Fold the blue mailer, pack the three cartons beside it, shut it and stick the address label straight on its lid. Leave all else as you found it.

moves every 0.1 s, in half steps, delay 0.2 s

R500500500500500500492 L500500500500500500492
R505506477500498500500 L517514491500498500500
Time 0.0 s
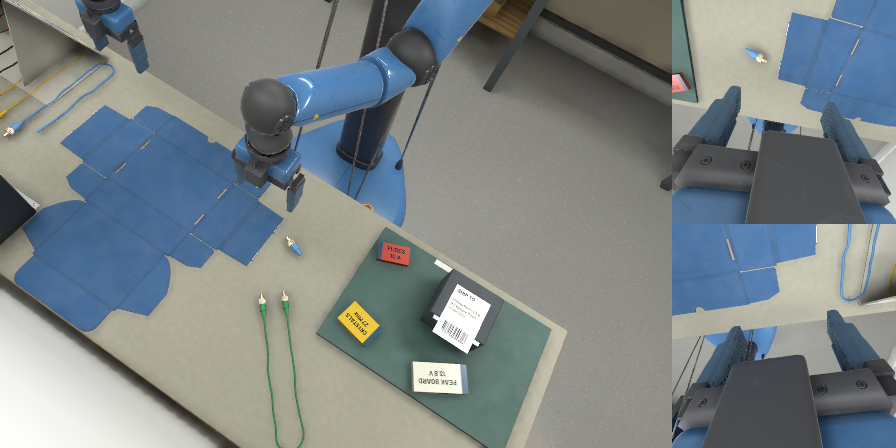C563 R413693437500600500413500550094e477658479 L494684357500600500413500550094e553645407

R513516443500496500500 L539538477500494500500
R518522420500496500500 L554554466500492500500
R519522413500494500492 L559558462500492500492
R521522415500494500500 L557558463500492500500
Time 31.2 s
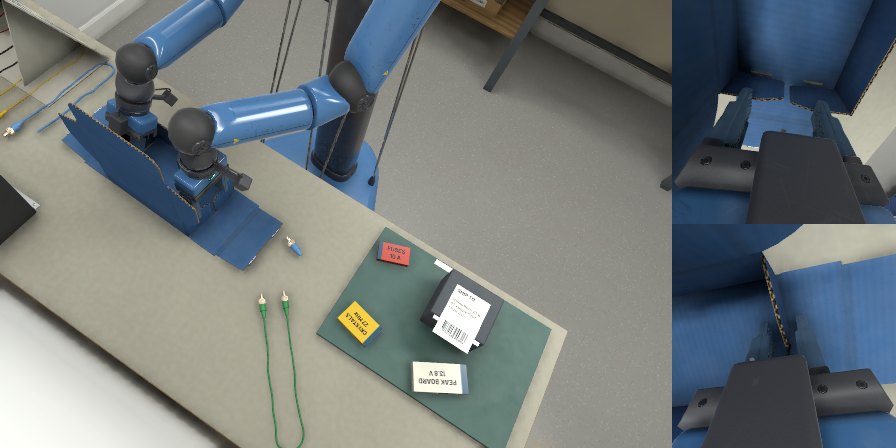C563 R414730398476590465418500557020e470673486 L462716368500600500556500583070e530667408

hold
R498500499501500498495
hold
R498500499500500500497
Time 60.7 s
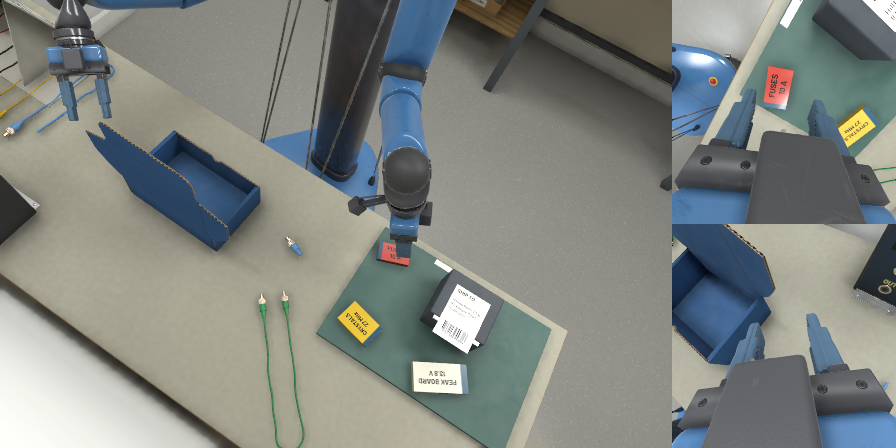C563 R405697399516562423402501480050e462672485 L563705347525597493483498402061e558673426

hold
L498540503
L497580505503502499500
L498594506504502501500
L498586503
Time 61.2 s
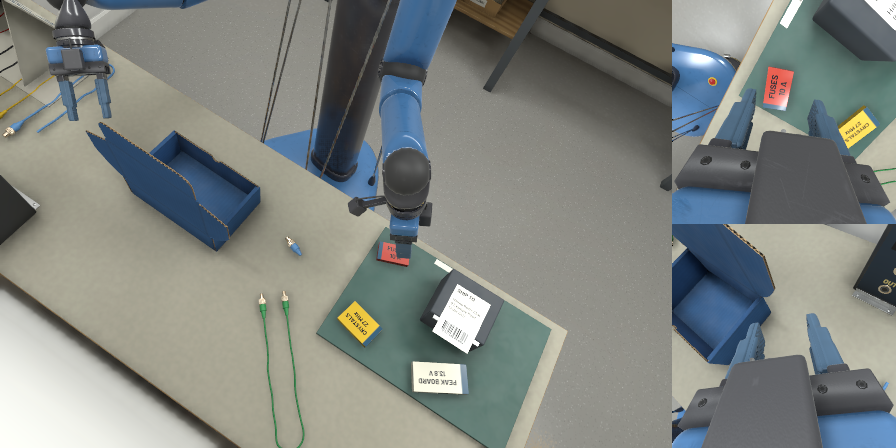C563 R404697399516562423402501480050e462672485 L563711347526596494483498402061e558673428

L499562502500500500500
L499536502
L501516503
hold
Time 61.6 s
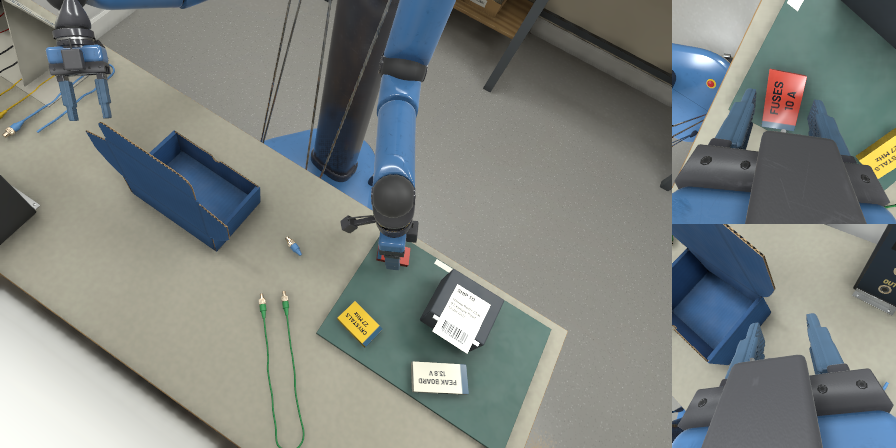C563 R404697399516562423402501480050e462672485 L563728348526597496482500402061e558673430

hold
L500498500500500500492
hold
hold
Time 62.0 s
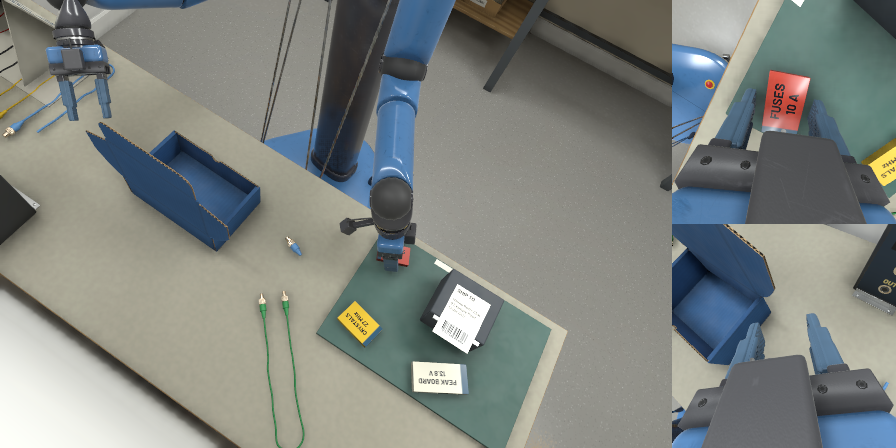C563 R404697399516562423402501480050e462672485 L563729348525597495482500402061e559673430

hold
L500500500500500500492
hold
L500500500500500500492
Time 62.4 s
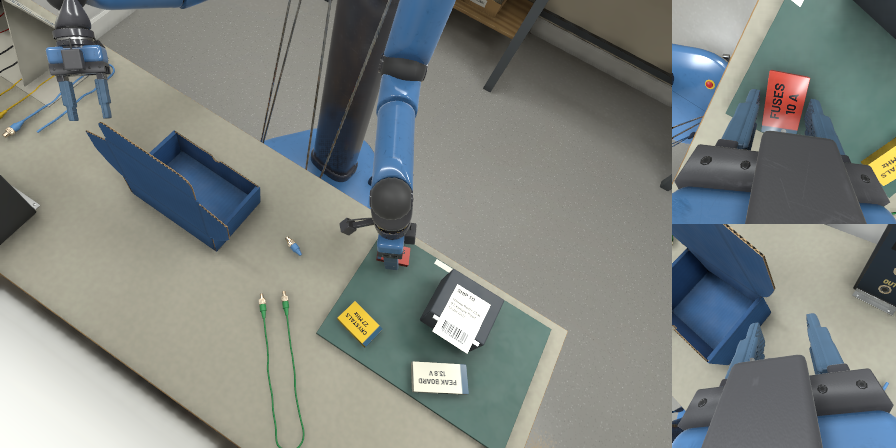C563 R404697399516562423402501480050e462672485 L563729348525597495482500402046e559673430

hold
L500500500500500500492
hold
L500500500500500500492
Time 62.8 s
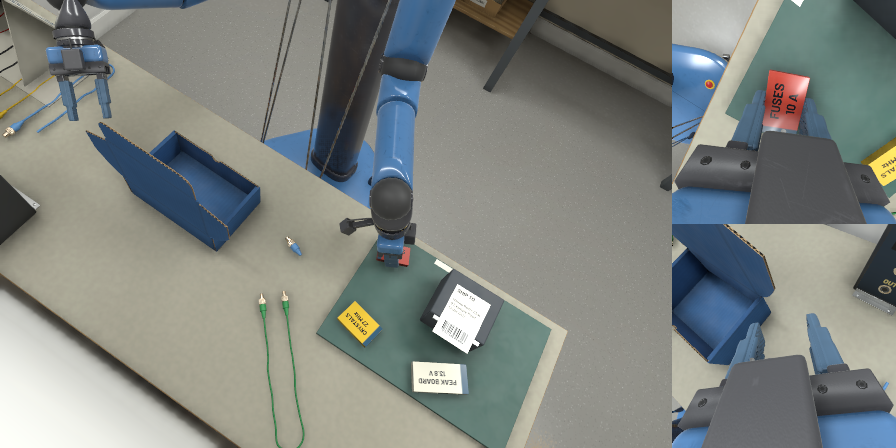C563 R404697399516562423402501480050e462672485 L563729348525597495482500402041e559673430

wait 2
L500476500
L500446500
L497408501
L492382502500502500500
L472406502498518499500
